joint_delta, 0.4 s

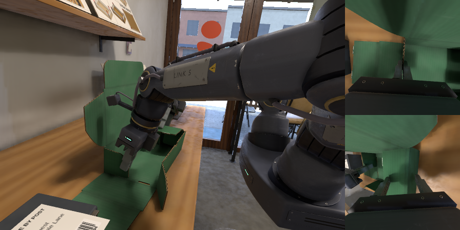R joints 19 51 58 104 -61 41 69, 480 33 898, 22 51 -83, 0 -85 -52, 70. L joints 50 48 68 105 -80 61 40, 523 246 864, 34 -4 -94, -12 -99 -1, 2. Torso joints 447. Base. Camera 355 634 1125, 15 -95 -28, -98 -18 9

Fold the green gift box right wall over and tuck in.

R375496420464468580581501 L497508492499496500497498 B500500500
